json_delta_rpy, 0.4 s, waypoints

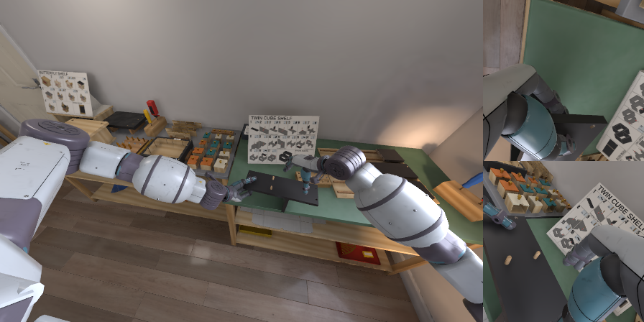R 619 -147 191, 6 3 -100, 83 56 7, 114, tips 21 -10 153, 29 122 156, 6 127 154. L 619 42 122, 73 -68 -1, 1 0 100, 10, tips 21 -37 154, 30 -67 154, 6 -68 153. Base. Camera 132 14 754, 70 12 -71, 17 -99 0

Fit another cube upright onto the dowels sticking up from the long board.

{"right": {"position": {"x": 28.5, "y": -94.6, "z": -4.1}, "rotation": {"roll": -0.5, "pitch": 0.4, "yaw": -5.4}, "grip": 0.97, "thumb": {"thumb_x": -0.1, "thumb_y": -0.3, "thumb_z": 0.3}, "index": {"index_x": 0.2, "index_y": 4.8, "index_z": -1.7}, "middle": {"middle_x": 0.0, "middle_y": -0.2, "middle_z": 0.5}}, "left": {"position": {"x": 0.0, "y": -0.2, "z": 0.0}, "grip": 0.00, "thumb": {"thumb_x": 1.0, "thumb_y": -17.0, "thumb_z": -4.0}, "index": {"index_x": -1.0, "index_y": 11.0, "index_z": -4.0}, "middle": {"middle_x": 0.0, "middle_y": 5.0, "middle_z": -2.0}}}
